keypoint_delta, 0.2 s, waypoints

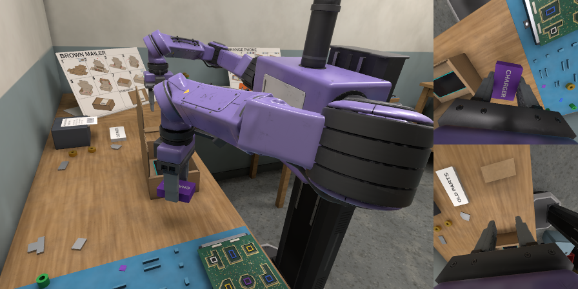R -187 313 892, 0 100 0, 94 0 34, 42. L -67 356 473, -1 100 0, -23 0 -97, 47. Base. Camera 455, 3 45 89, 100 -6 0

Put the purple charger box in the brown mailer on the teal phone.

R499501501500500499500500499 L487497578523500502482500497
